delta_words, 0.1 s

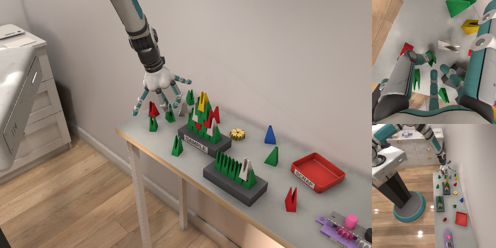R -69 588 950, 25 97 8, 50 -5 -86, 29, tips 0 -23 147, 112 -36 130, 13 18 146, -14 19 147, -113 -37 129. Base. Camera 652, -1 58 82, 100 2 0

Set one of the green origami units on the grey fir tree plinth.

R down 12 away 1 tipaway 0 open 1i501500499m500500500r501500499l500500500 B500500500
